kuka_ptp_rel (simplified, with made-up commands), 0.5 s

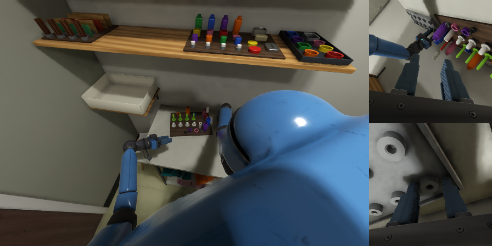R joints 55 36 41 -3 -57 10, 425 -732 830, 15 -30 -94, 90 44 0, 38. L joints -28 19 76 67 -76 -46, 461 -210 997, -17 -92 -36, 87 3 -50, 36. Torso joints 754. Base. Head -38 52. Camera 89 -46 1673, 48 -38 -79, -62 -78 0

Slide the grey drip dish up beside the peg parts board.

R: PTP_REL {A1 0.01, A2 -0.27, A3 0.43, A4 -0.12, A5 -0.11, A6 0.00}
R: GRIP(0.0)
L: PTP_REL {A1 0.00, A2 -0.04, A3 0.08, A4 0.00, A5 -0.01, A6 0.02}
